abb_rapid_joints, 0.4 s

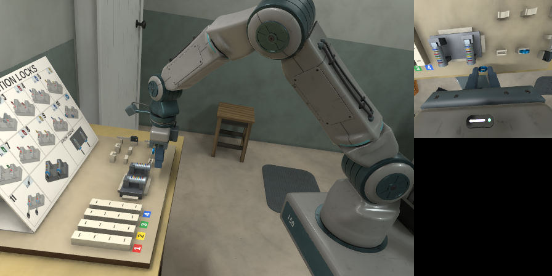R joints 7 42 -36 101 32 48 -47, 496 -287 896, 0 0 -100, -21 -98 0, 21. Torso joints 519. Base. Camera 572 464 1390, -23 -85 -47, -97 19 14
MoveAbsJ [7.4,42.1,-36.1,100.8,32.5,47.8,-46.8], vmax, fine, tool0;
g_MoveTo 21.2;
Set_torso [518.7];
Set_base [0.0,0.0,0.0];

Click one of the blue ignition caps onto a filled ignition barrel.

MoveAbsJ [-2.1,40.4,-37.0,104.7,33.1,46.2,-39.9], vmax, fine, tool0;
g_MoveTo 0.0;
